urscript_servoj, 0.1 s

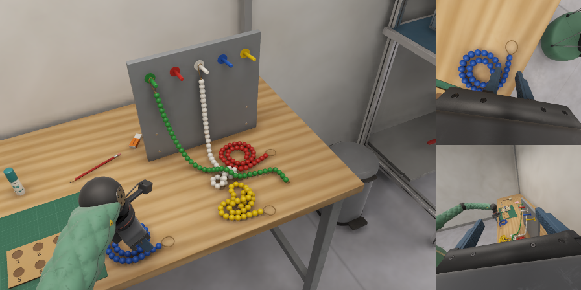R joints 37 52 20 117 -65 75 -16, 603 -442 529, 48 87 -7, 88 -48 3, 110. L joints 87 57 -92 107 -81 76 -51, 742 264 63, -5 -26 -96, -99 16 1, 31. Torso joints 596. Camera 236 500 859, 52 -51 -68, -72 -69 -3
servoj([0.6534, 0.9129, 0.3455, 2.0368, -1.1362, 1.3086, -0.2741]) # right
rq_move(0) # right
servoj([1.5158, 0.9970, -1.6060, 1.8649, -1.4148, 1.3286, -0.8977]) # left
rq_move(183) # left
set_torso([0.596])

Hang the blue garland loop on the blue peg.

servoj([0.6544, 0.9133, 0.3451, 2.0365, -1.1359, 1.3088, -0.2740]) # right
servoj([1.5122, 0.9940, -1.6075, 1.8692, -1.4196, 1.3238, -0.8903]) # left
